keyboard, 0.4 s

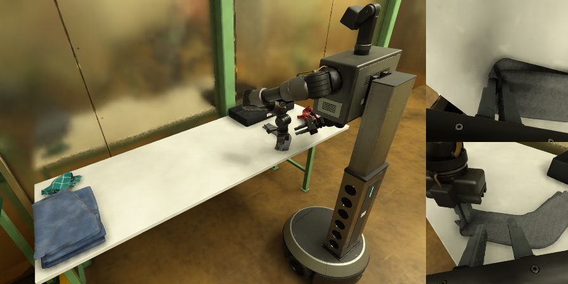R 489 859 1420, -87 46 18, 8 -23 97, 32. L 380 948 1363, 2 100 4, 38 -4 93, 6. Base. Camera 964, -4 54 84, 100 7 0

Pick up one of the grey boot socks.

L> d2 r1 w4
